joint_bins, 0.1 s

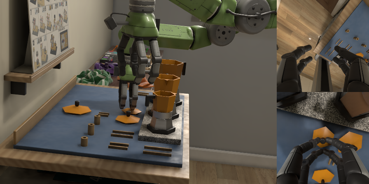R joints -21 2 38 53 142 114 58, 502 -37 871, 0 0 -100, -26 97 0, 10, tips 18 -12 146, 18 14 146, -18 6 145, -18 -6 145. L joints 30 -19 91 43 114 155 -151, 438 400 1085, 0 0 -100, 57 -82 0, 61, tips 18 38 146, 18 -38 147, -18 -38 147, -18 38 147. Torso joints 829. Base. Camera 343 1446 1329, 8 -96 -26, -99 -10 8

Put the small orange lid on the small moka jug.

128 127 131 129 126 132 126 0 128 128 128 128 128 128 128 128 128 128 128 128 128 128 128 128 128 128 128 122 128 128 128 128 128 128 128 128 128 128 128 128 128 128 128 128
